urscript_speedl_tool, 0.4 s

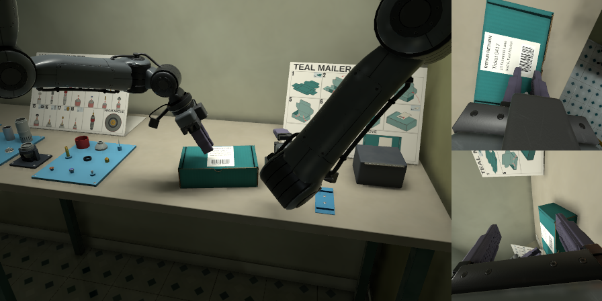R 124 395 744, -1 21 98, 1 98 -21, 94. L -58 427 852, 46 89 1, 2 0 -100, 20. Base. Camera 543, -1 46 89, 100 2 0

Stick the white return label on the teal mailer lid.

speedl(in_tool([0.000, 0.000, 0.000, 0.00, 0.00, 0.00]), a=5) # right
rq_move(0) # right
speedl(in_tool([-0.127, -0.021, -0.164, 0.01, 0.00, 0.00]), a=5) # left
rq_move(33) # left
set_base([0.000, 0.000, 0.000])
